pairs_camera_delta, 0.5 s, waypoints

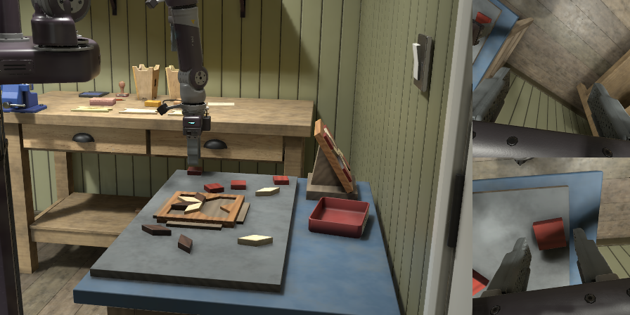R -116 -1 1575, -1 96 27, 3 -27 96, 52. L -168 -324 1697, -2 96 27, -32 -26 91, 94. Base. Camera 488, 1 -96 -27

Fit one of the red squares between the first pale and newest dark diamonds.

R: position x=+0 y=+21 z=+5 grip=-6 | L: position x=+0 y=+0 z=-1 rotation rx=-0.1 ry=+0.0 rz=-0.2 | base forward=+0 left=+0 turn_left=+0.0
